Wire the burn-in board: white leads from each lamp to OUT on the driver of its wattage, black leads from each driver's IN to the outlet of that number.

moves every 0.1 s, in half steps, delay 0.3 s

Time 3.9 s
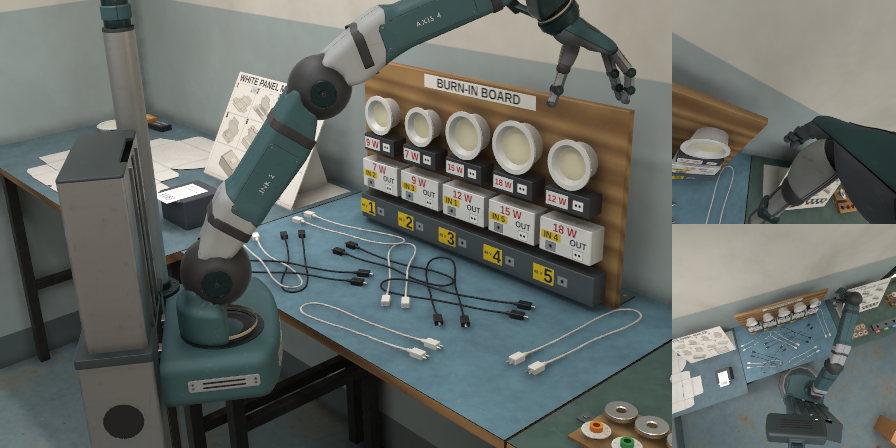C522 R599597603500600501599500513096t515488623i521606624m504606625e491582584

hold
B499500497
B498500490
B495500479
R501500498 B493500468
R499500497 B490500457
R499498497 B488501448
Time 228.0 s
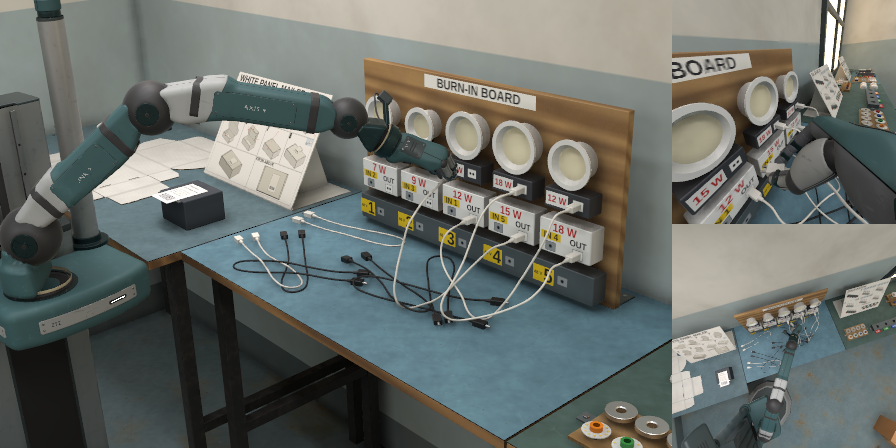C522 R548646659546570555576501435003t514533625i517558626m507545563e413602642

R523510519
R513502511
hold
hold
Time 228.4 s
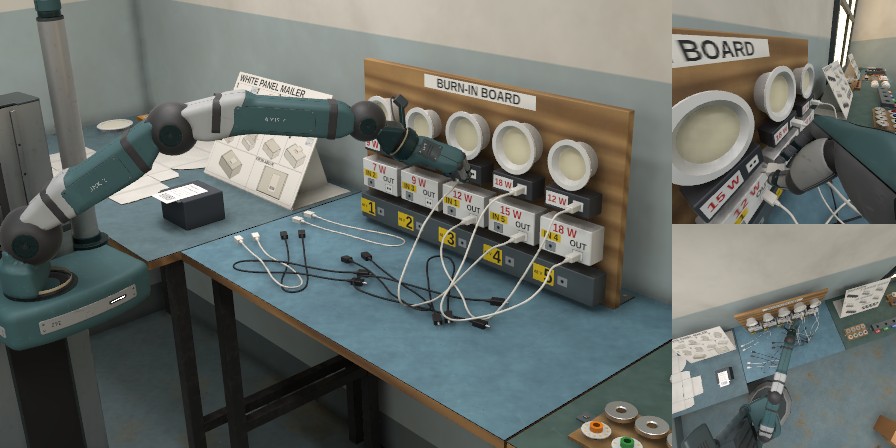C522 R556651667543571556578502438003t514533625i517558626m507545563e421612644

hold
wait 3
Rt504523492
hold
R504498500496498500500
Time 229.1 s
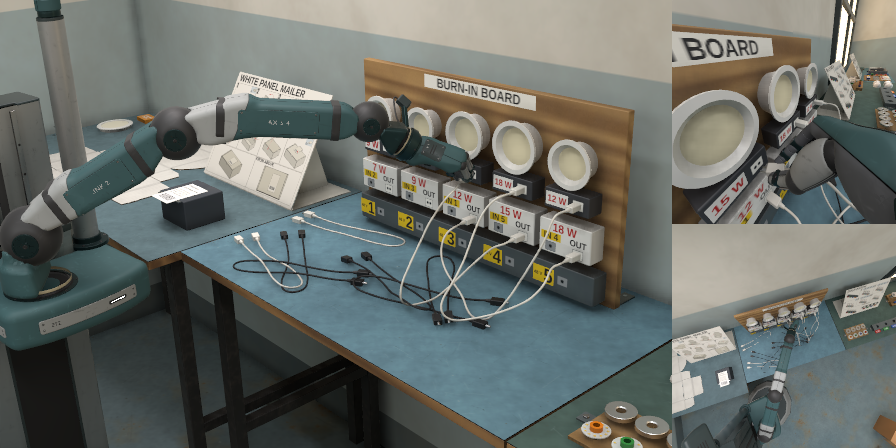C522 R557651668543570557579502438003t514533625i517558626m507545563e422615645

R510496502491494501500
R511498504490492503500
R509498505
R505498504498498499500
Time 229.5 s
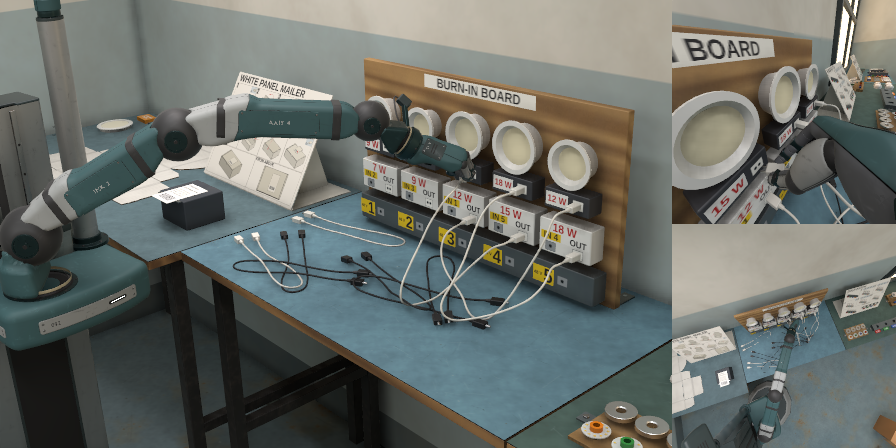C522 R558650668542571556579501439003t515533625i517558626m507545563e423616645

R503500503
R503500503
R505500504
R505500504
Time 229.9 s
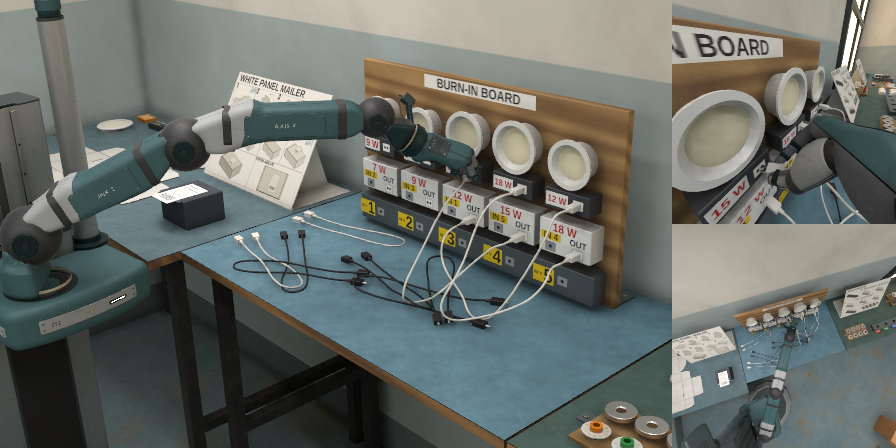C522 R559650668540574554581499441003t515533625i517558626m507545563e426621646

R505500504
hold
R501500503
R501500503500500500500t507523492
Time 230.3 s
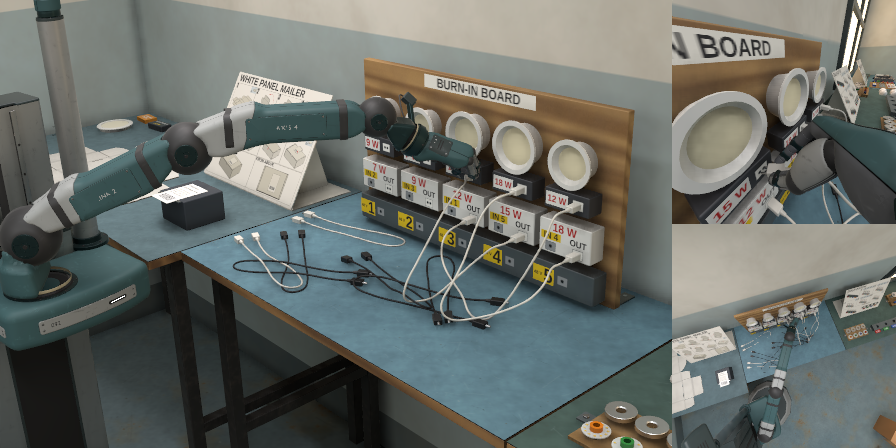C522 R560650669540574555581499442003t513533625i517558626m507545563e427623646

hold
hold
hold
hold
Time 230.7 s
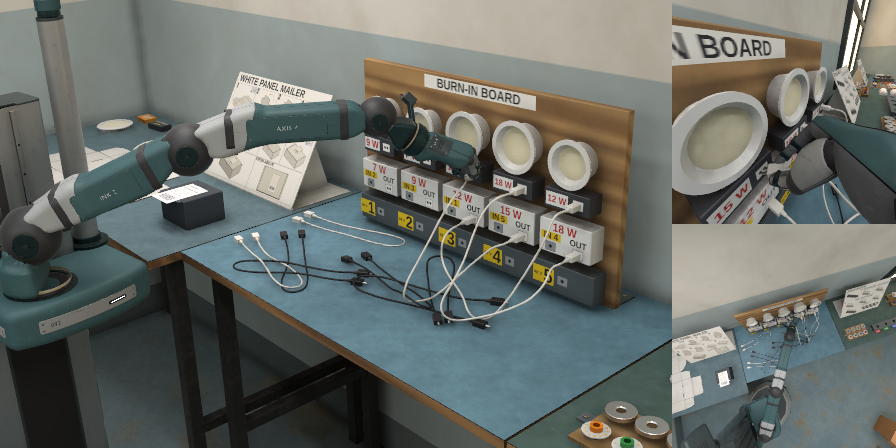C522 R560650669540574555581499442003t513533625i517558626m507545563e427623646

hold
R499502508t508526490i503475489
R496502511500498500500t509534485i505468484
R495502513i505467483
R496504516
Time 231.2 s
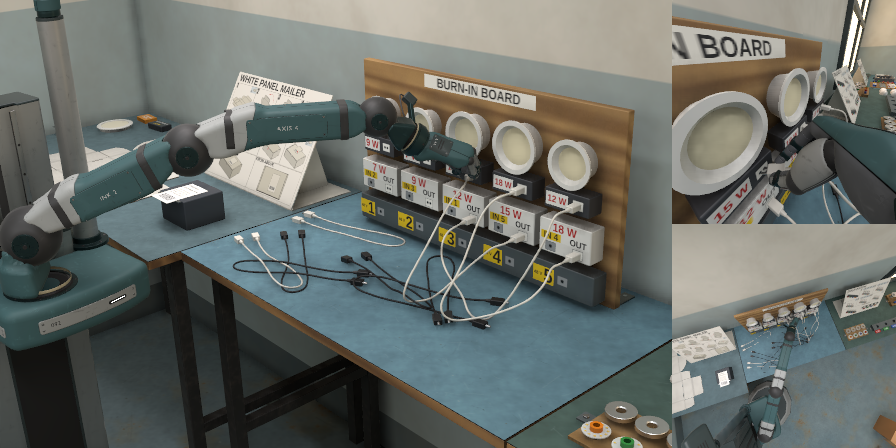C522 R560650669540574555581499442003t513533625i517558626m507545563e427624646

R496504516
R497504518500498500500
R497504520
R496504522
